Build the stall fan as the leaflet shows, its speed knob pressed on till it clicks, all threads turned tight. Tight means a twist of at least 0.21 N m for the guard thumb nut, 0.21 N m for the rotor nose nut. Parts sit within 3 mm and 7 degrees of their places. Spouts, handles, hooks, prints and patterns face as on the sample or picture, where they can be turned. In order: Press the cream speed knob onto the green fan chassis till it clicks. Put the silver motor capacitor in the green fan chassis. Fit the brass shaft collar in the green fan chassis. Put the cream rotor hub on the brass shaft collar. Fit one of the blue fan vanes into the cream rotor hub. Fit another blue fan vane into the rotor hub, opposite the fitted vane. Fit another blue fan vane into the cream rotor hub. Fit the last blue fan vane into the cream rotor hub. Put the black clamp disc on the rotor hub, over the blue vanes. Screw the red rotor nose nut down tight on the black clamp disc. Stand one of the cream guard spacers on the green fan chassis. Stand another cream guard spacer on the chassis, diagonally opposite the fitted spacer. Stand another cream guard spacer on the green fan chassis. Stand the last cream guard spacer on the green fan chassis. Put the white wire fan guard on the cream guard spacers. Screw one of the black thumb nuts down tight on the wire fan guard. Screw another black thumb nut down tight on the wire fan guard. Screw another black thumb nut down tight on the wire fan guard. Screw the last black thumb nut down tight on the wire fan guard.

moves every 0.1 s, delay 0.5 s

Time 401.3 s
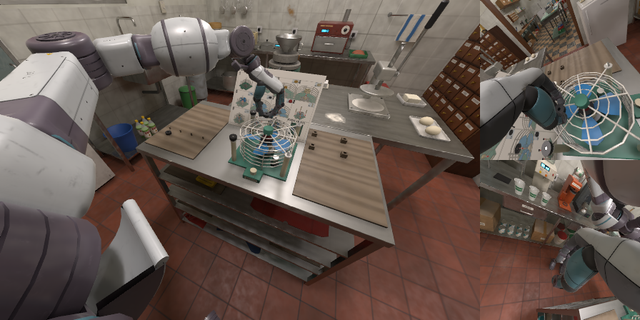C545 R658554234501600500423500436035t521530653i530586655m506586655e630488156 L530580399498600500400498508019t521463653i530424655m505423654e399526364 E545545

L518510500501491499500
L507512501501494499500
L502510501501496500500
L500507501
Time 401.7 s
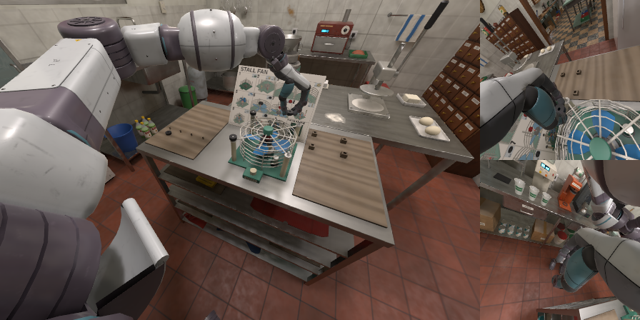C545 R658554234501600500423500436035t521530653i530586655m506586655e630488157 L553577398499600499402499483019t521463653i530424655m505423654e416520369 E545545

L500505500500499500500
hold
L500501500
hold
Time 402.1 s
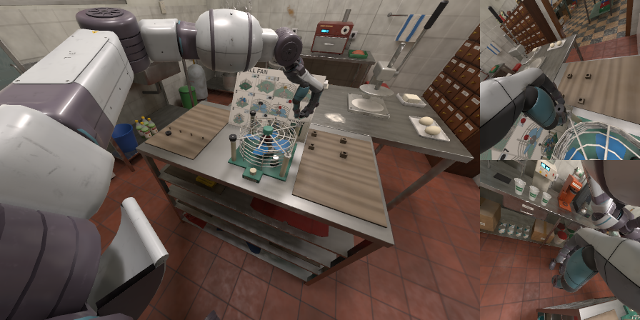C545 R658554234501600500423500436035t521530653i530586655m506586655e630488157 L563580398499600500405499468019t521463653i530424655m505423654e425518371 E545545

hold
hold
hold
hold
